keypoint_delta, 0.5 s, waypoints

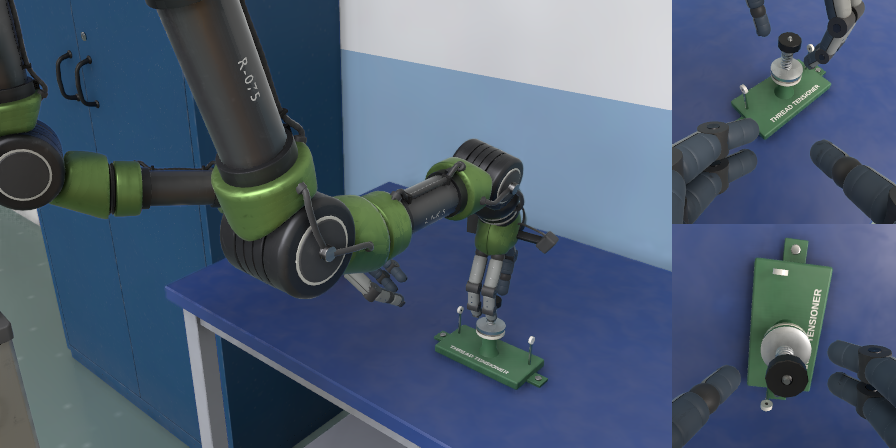R 217 598 967, 0 100 0, -52 0 -85, 57, tips 0 -38 145, 12 37 147, -12 36 146. L 68 578 967, 79 62 -1, -1 0 -100, 34, tips 0 26 145, 12 -25 147, -12 -25 147. Base. Camera 708, -1 44 90, 100 3 0

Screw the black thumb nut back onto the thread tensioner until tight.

R472446479542496481538497473t500500500i500499500m500500500 L500500500500500504500500495t500500500i500499500m500500500 B500500500
